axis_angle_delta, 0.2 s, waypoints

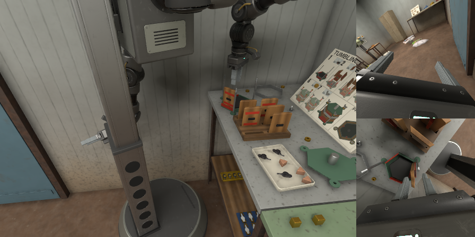R 429 -34 1024, 1 0 -100, -92 -40 0, 34. L -285 220 747, -99 -1 -14, 8 77 -63, 110. Base. Camera -166 -706 1422, 33 75 -57, 90 -43 -5

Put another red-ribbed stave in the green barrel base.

right position: -0.7 -5.5 0.3; rotation: -0.02 0.03 1.00 16.0
left position: 0.0 -0.1 0.0
base: 0.0 0.0 0.0
